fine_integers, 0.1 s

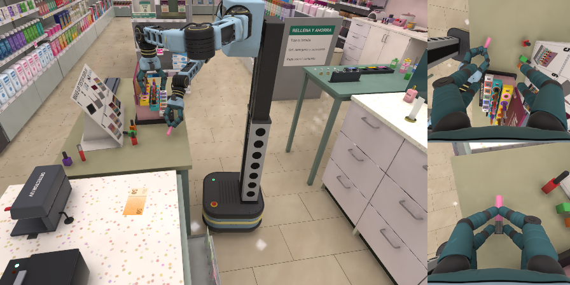R 367 232 961, 18 67 -72, 98 -15 10, 0, tips 18 -7 130, 19 6 130, -19 15 131, -19 -14 131. L 432 254 1163, 0 -1 -100, 96 29 0, 69, tips 18 43 131, 19 -43 131, -19 -43 131, -19 42 131. Base. Camera 195 1294 1610, -3 -81 -58, -100 2 3
36736,23214,96091,-19346,-17201,-8639,0,1849,-709,13004,1857,647,13040,-1857,1463,13111,-1857,-1447,13129,43188,25352,116261,18662,25241,-76,6917,1835,4268,13128,1857,-4270,13114,-1857,-4262,13118,-1857,4245,13120,0,0,0

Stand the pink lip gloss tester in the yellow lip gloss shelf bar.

36503,21874,98535,-18513,-19758,-9401,0,1849,-544,12993,1857,394,12933,-1857,876,12918,-1857,-880,12980,43191,25349,116268,18660,25244,-76,6930,1837,4287,13128,1857,-4263,13095,-1857,-4296,13117,-1857,4281,13119,-14,16,2
